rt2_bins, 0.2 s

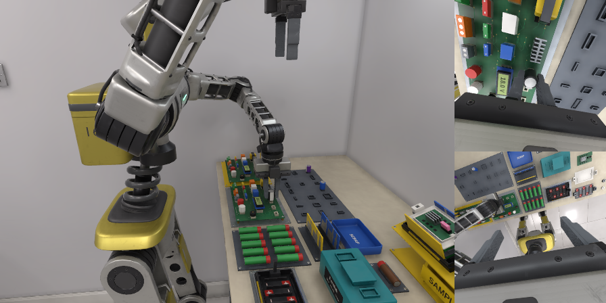R 339 -37 497, 0 0 -100, 0 -100 0, 110. L 355 165 44, 0 0 -100, 100 5 0, 23. Base. Camera 197 -693 523, 2 94 -35, 100 -3 -3

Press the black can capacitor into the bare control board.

0 128 128 128 128 128 128 0 128 128 121 128 128 128 254 128 128 128
